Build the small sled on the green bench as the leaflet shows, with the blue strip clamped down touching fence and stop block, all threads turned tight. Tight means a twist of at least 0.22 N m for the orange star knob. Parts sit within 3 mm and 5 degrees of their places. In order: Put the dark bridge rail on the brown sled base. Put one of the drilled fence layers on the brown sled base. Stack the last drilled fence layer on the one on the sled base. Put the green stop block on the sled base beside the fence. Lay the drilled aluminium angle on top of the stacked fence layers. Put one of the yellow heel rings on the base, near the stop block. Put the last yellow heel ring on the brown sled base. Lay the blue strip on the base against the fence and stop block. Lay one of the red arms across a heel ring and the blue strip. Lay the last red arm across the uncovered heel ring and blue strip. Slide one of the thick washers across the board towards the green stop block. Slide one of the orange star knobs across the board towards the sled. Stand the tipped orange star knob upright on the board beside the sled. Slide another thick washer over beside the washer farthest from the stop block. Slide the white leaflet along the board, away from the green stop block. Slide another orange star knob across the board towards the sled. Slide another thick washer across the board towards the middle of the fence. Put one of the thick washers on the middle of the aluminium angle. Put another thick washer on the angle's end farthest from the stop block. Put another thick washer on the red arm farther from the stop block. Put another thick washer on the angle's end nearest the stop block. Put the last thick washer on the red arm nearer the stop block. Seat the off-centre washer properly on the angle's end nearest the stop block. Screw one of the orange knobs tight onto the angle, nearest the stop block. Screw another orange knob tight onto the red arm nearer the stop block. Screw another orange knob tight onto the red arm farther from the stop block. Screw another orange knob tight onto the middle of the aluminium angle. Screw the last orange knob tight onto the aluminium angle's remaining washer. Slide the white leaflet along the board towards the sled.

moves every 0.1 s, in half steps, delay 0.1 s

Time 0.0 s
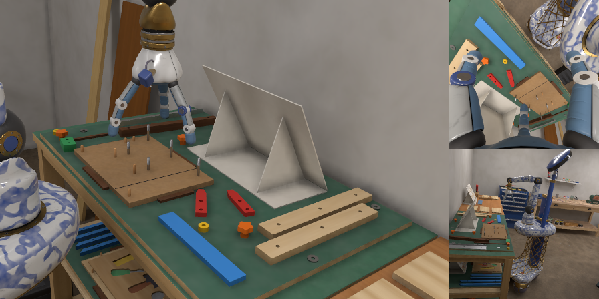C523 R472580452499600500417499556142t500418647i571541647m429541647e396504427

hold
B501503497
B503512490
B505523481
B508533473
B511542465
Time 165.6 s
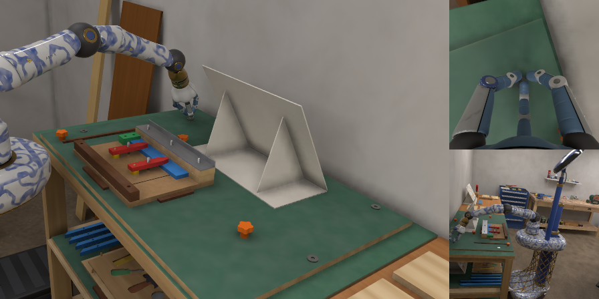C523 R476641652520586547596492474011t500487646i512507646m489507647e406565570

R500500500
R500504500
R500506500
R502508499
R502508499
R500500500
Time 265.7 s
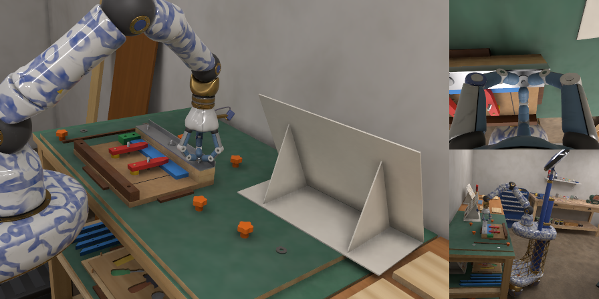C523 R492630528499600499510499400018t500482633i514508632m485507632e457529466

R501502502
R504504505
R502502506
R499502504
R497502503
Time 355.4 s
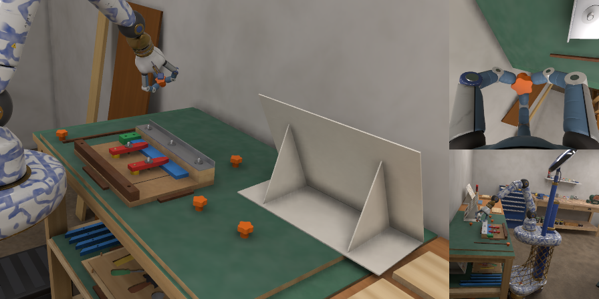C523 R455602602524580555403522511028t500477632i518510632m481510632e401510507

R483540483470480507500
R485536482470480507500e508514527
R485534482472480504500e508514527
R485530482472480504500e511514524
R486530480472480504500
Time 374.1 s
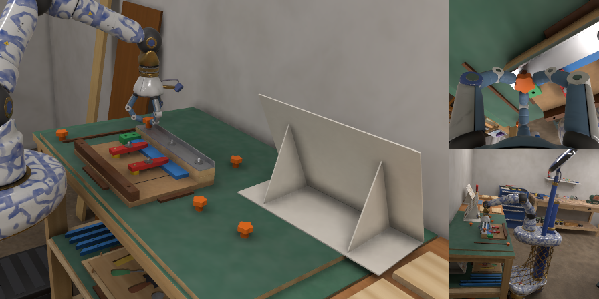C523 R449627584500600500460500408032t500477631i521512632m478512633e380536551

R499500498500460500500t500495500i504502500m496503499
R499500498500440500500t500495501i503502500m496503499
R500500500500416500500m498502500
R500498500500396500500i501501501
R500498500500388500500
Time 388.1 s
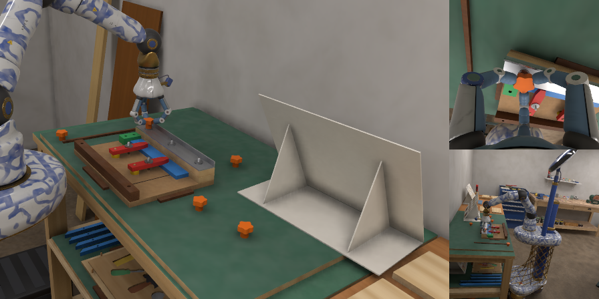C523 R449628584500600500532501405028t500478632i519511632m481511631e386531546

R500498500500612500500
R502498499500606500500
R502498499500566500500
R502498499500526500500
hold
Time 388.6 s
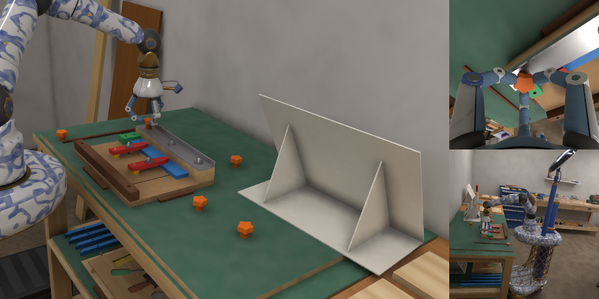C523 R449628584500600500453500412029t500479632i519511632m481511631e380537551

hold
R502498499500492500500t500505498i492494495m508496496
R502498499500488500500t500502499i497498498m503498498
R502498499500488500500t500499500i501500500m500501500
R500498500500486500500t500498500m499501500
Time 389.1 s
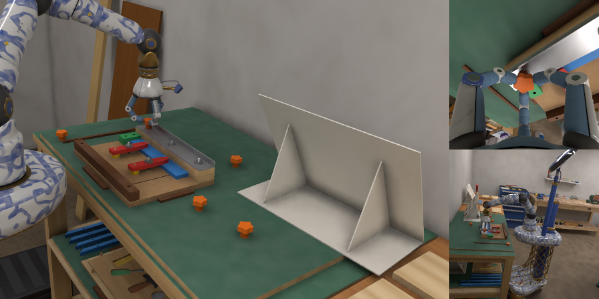C523 R449628584500600500456500410029t500478632i519512632m480511632e380537551

R499498498500484500500t500498500i502500500m499501500
R499498498498478501500t500497500i502501500m499501500
R502500499498460501500t500494500i505502500m496503500
R502500499500436500500e509490490
R499498498500410500500
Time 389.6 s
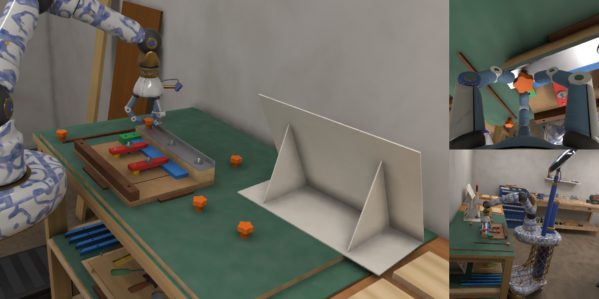C523 R449628584500600500481500402038t500473632i523514632m477513632e382535550

R497498499500392500500m499501501
R500498500500384500500t500499501m499500501
R500500500500382500500
R500500500500382500500
R500500500498382501500e521486482
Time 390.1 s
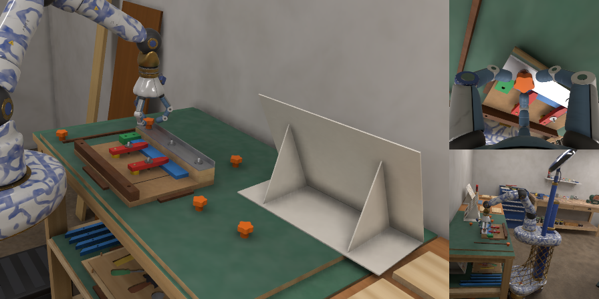C523 R449628584500600500574500432043t500470633i525515632m474515633e387530544

R500498500498382501500
R500500500500382500500
R502498499500382500500
R500498500500382500500
R501498502500382500500
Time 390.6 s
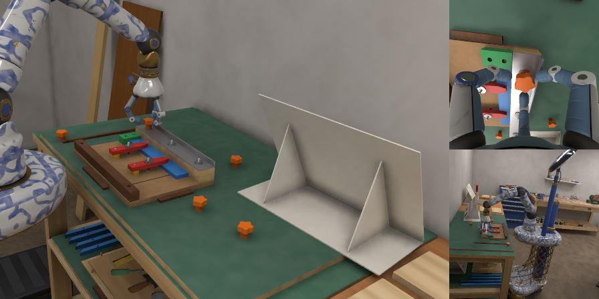C523 R449628584500600500594500535044t500470633i525515632m474515633e394526538

R500500500500384500500e520494484
R500500500498382501500
R498500501498390501500
R500500500500432500500
R500500500500476500500
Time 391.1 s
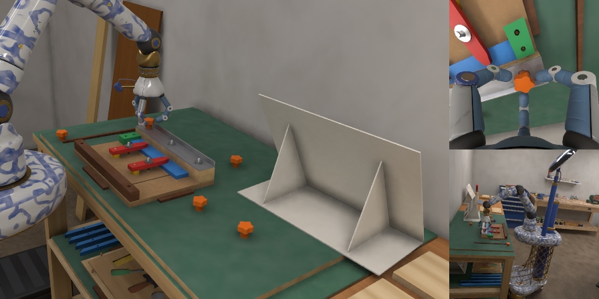C523 R449628584500600500518500598044t500470633i525515632m474515633e400524533

R500498500500496500500
hold
hold
R500500500500506500500t500504500i498499500m503499500
R500500500500508500500t500510500i493496500m508496500
R500500500500510500500t500502499i499499500m501499499
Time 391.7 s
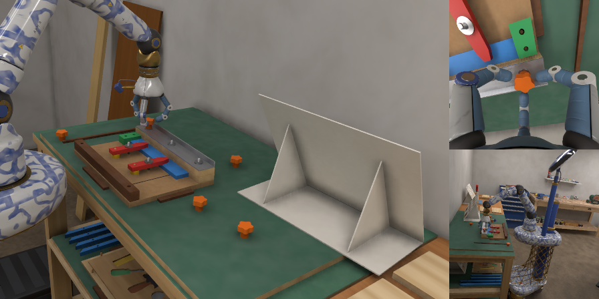C523 R449628584500600500515500599043t500471633i525515632m475514633e400523533

R499500498500510500500t500503498i495497498m505497497
R500500500500512500500t500505496i492496495m508495494
R500500500500516500500t500508496i490494494m510494494
R500500500500536500500t500504499i496498498m505497498
R500498500500562500500t500504499m505497498
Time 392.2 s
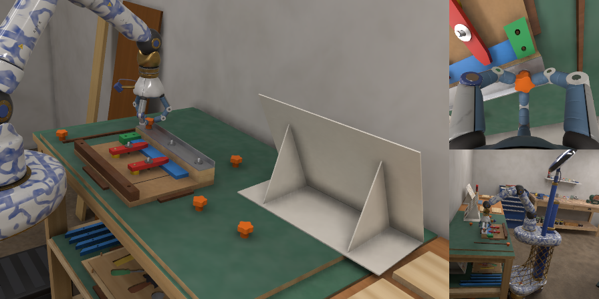C523 R449628584500600500524500597030t500477631i519511630m480511631e400524533

R500498500500590500500t500505498i495497498m506496497
R500500500502610499500t500506497i493496497m508495496
R500500500502618499500t500507496i492496495m508494495e472508523
R500500500500618500500i491496495m509494494
R500500500500620500500
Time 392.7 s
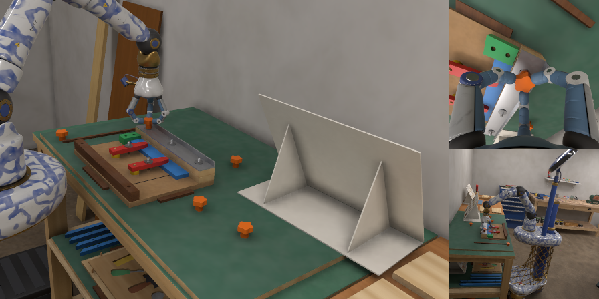C523 R449628584500600500589500545029t500477631i519510631m481511631e395525537

R500500500502620499500
R500500500500620500500
R500498500500620500500e471520526
R500498500500618500500
R500500500502618499500
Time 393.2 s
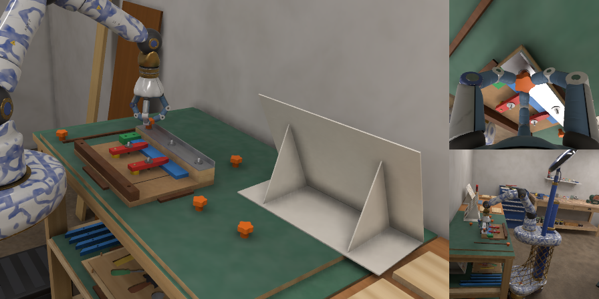C523 R449628584499600500580501440029t500477631i519510631m481511631e388529544

R501500497500620500500
R501500497500620500500
R501498497500620500500
R501498497500612500500e475528524
R501500497500572500500t500508496m507493495
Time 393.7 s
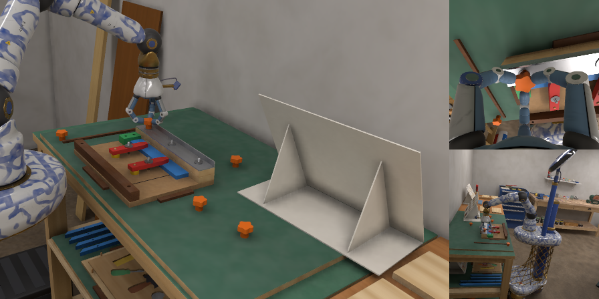C523 R449628584499600501482500402029t500477632i520510631m482512631e382534549

hold
R501500497
R500500500i489499495m506492495
hold
hold
hold
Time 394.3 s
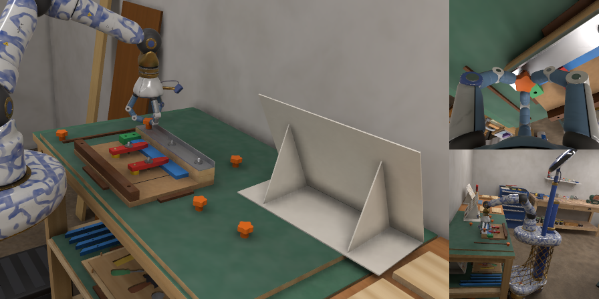C523 R449628584500600500453500412029t500477632i521509631m482512631e380537551

hold
R501500497500506500500
R501500497500514500500t500512493i483496490m511488491
R499500498502524499500t500513492i481496488m512487489
R499500498503532501500m513486489
R499498498501538502500
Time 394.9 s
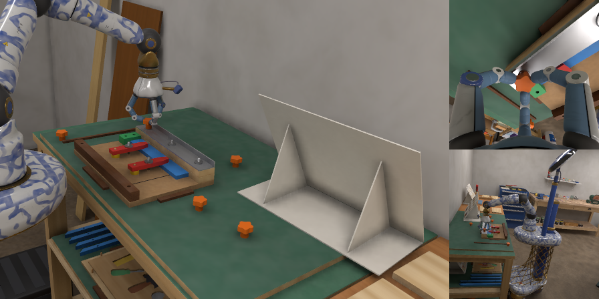C523 R449628584500600501443501418029t500477631i521509631m482512631e379538552

R499498498500538500500
R499498498500534500500i480496488
R499498498500526500500
R500498500500516500500i479499488m512485489
hold
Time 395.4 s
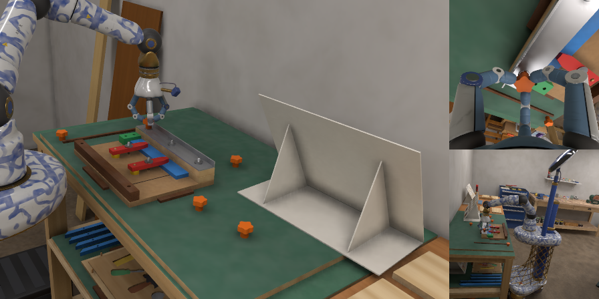C523 R449628584500600500423500436028t500477631i521507630m483513631e378539553

hold
R498498501500504500500
R498498501500508500500t500513492i479501488m511483489
R498498501500516500500
R498498501500522500500
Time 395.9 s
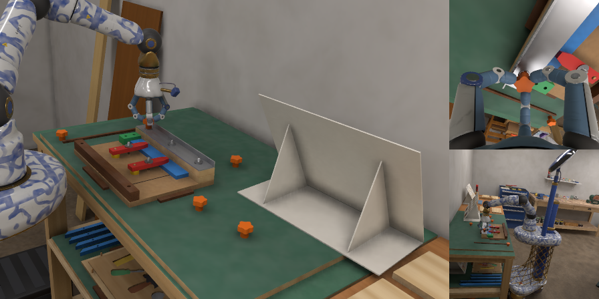C523 R449628584500600500420500440028t500478631i521507631m483513631e378540553

R498498501500524500500
R498498501501522502500i478502488m511482489
R498498501501520502500
R498498501500518500500
hold
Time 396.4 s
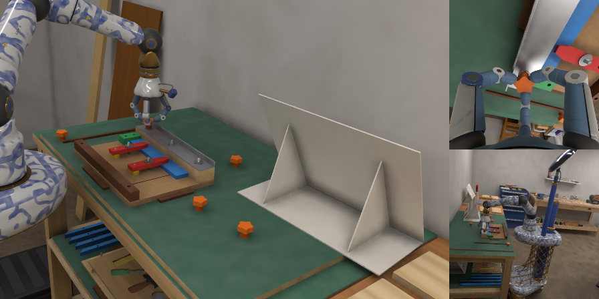C523 R449628584499600500411500454028t500478631i520507631m482513631e378541554

Ri477504488m511481488
hold
hold
R500500500500500500500
Ri477505487m511480487
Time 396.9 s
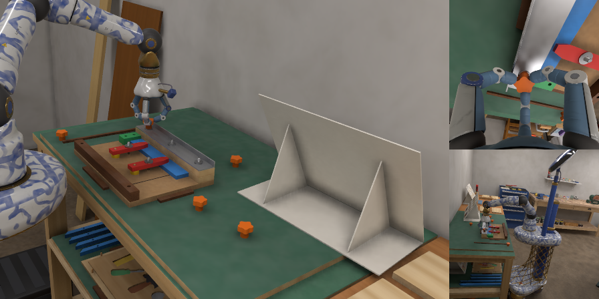C523 R449628584500600500410500456028t500478631i520507631m482513631e378541554

hold
hold
R500500500500500500500
hold
hold
Ri478505488m512479486
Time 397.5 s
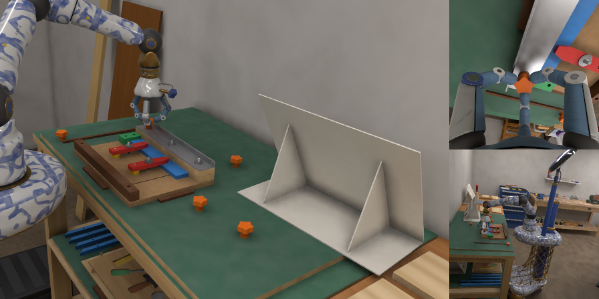C523 R449628584500600500411500454028t500478631i519508631m481513631e378541554

R500500500500500500500
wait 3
Rt500510494i482502490m512484489
Rt500504498i493500497m505494497
Rt500499500i501500500m500500501
Ri501501500m499501500
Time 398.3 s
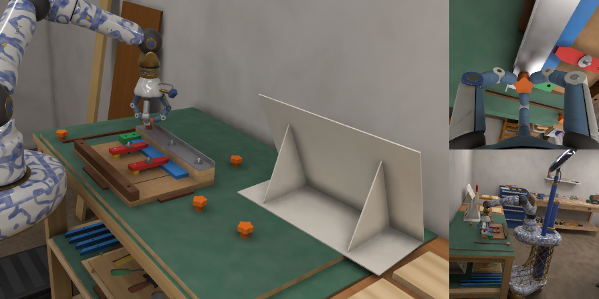C523 R449628583500600501412500453028t500478631i519508631m480512632e378541554

Rt500498500i502502500m498500500
Rt500497500i502502500m498500500
Rt500494501i505504500m495502500
Ri504504501
hold
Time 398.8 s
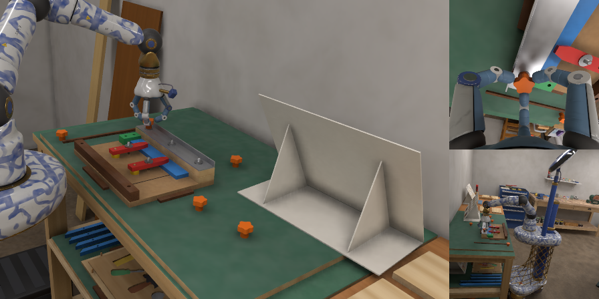C523 R449628584500600500411500454037t500473632i523511631m476514632e378541554

Ri502503501
Rt500499500m500500501
Ri501501501
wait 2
R494474500500506500500t500498500i501501500m499501500
R482456502500502500500
R446466503500474500500
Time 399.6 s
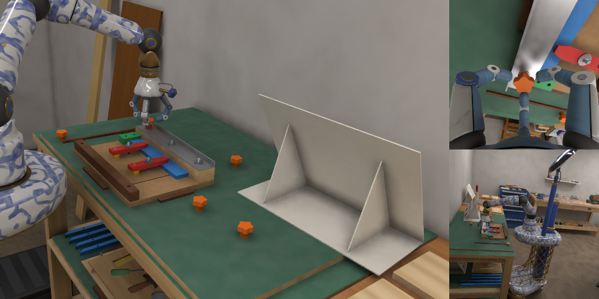C523 R449626584500600500410500455044t500470632i526515633m474515633e377540554

R408490504500446500500
R386502503500432500500
R384506502498430501500
R384506502498430501500
R384506502498430501500
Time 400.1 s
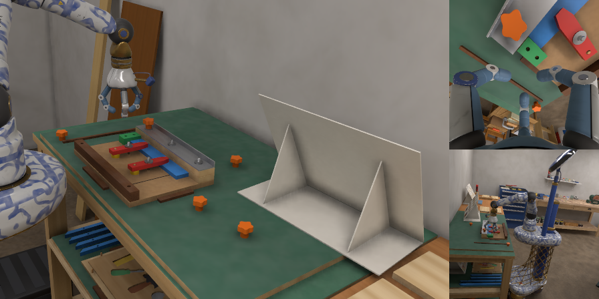C523 R425623584500600501439501421046t500469632i527515633m473516633e362529543

R382504503498430501500e449472448
R382504505498430501500e454476451
R389504504500432500500e466478453
R397504504500438500500
R420504502498452501500
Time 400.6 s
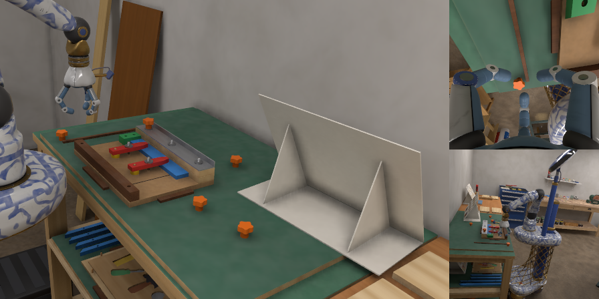C523 R397624585500600500494500400046t500469632i527515633m473516633e349521529

R446502503498468501500
R475502501499484503500
R491500499
hold
hold
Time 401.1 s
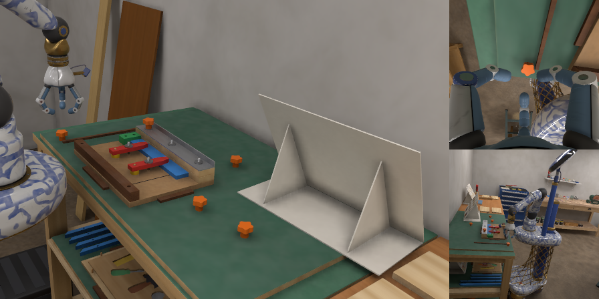C523 R382625585500600500526500404046t500469632i527515633m473516633e347520525

hold
R501522491
R499546481
R500558483
R501558491
R501554496502500499500
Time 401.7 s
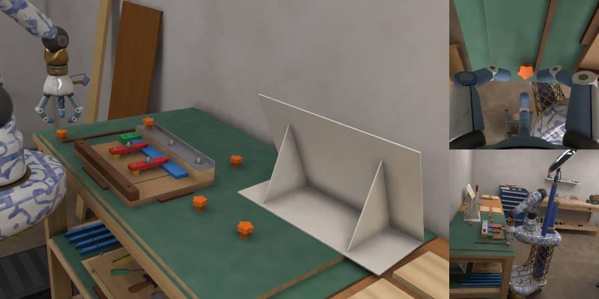C523 R381633582500600500526500403046t500469632i527515633m473516633e347521527

R499548498
R500528500
hold
R499498498500500500500
Rt500502500i498499500m502498500
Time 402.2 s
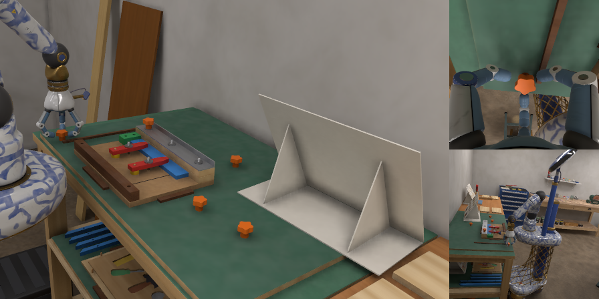C523 R381643582500600500526500403046t500469632i527515633m473516633e346525532

R500500500t500507500i493496500m507495500
Rt500511500i490494500m510494500
Rt500511500i490494500m511494500
Rt500508500m504498499
Rt500499498i498499497m502499497
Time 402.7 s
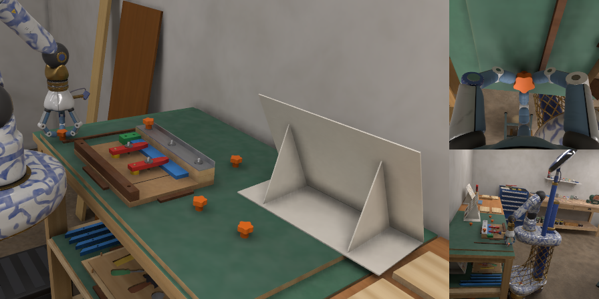C523 R381642582500600500526500403029t500477633i520511633m480511634e346525532

Rt500501497i495497495m505497495
Rt500502496i493496494m508495494
Ri494496496m507497496
Rm506497497
hold
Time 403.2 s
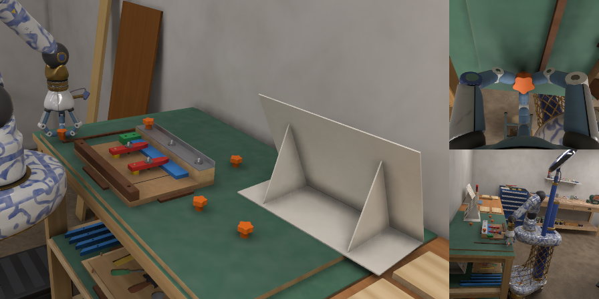C523 R381643582500600500526500403029t500477631i519511632m481510632e346525532

Ri494497497
hold
R500494500
R500472500
R502446499
R512424493500496500500
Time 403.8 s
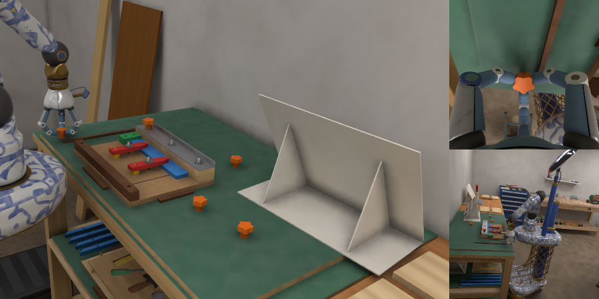C523 R381640582500600500526500403029t500476631i519511632m481510632e346524531

R524418489500486500500
R524444489500462500500
R520474491497438499500e526482484
R521490492497428499500
R521494492499426498500
